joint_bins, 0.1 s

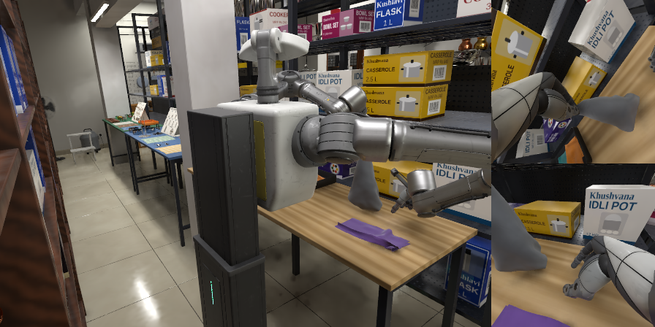R joints 67 65 -107 120 -9 -32 145, 560 -119 77, 0 57 -82, 100 0 0, 24, tips 14 23 134, 16 79 136, 7 47 80, -11 43 71. L joints 98 46 -88 130 60 -95 87, 577 71 289, 6 37 -93, -98 18 1, 0, tips 19 -52 133, 17 -66 135, 7 -49 67, -11 -47 60. Torso joints 732. Base. Camera -484 -735 597, 50 82 -28, 84 -54 -6

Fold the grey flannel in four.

128 128 128 128 128 128 128 59 128 128 128 128 128 128 128 128 128 128 128 128 126 133 130 131 126 136 119 1 128 128 128 128 128 128 128 128 128 128 128 128 128 128 128 128
